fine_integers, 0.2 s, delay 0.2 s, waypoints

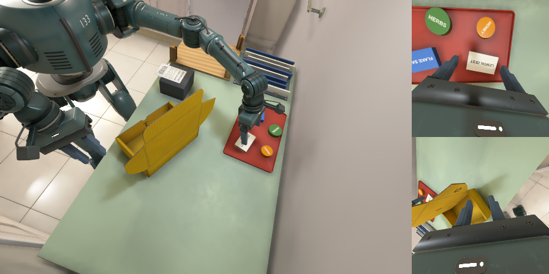R 488 -167 1060, 37 18 -91, -38 -86 -33, 36. L 700 286 931, 29 5 -96, 15 -99 0, 94. Base. Camera 804 -179 1554, -28 44 -85, 72 68 12
48770,-16731,105998,-27541,6473,-4777,3643,70007,28559,93132,-30755,-2385,-4555,9418,0,0,0

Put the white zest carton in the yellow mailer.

48787,-16653,106062,-27543,6474,-4776,3643,69702,27718,88332,-30751,-2371,-4627,9418,-27,-33,1
